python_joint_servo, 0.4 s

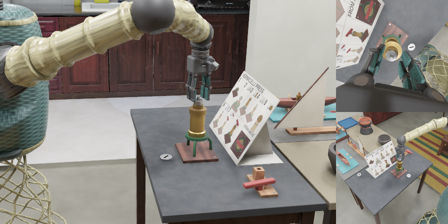R joints 123 38 55 105 113 72 138, 725 -150 238, 0 0 -100, -99 -14 0, 45. Torso joints 597. Camera 79 -1743 791, 30 89 -34, 95 -31 2
arm.servo_j([2.153, 0.656, 0.965, 1.839, 1.972, 1.256, 2.413])
arm.gripper.move(0.045)
torso.move(0.597)

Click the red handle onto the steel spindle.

arm.servo_j([2.151, 0.718, 1.005, 1.803, 1.964, 1.333, 2.072])
torso.move(0.598)
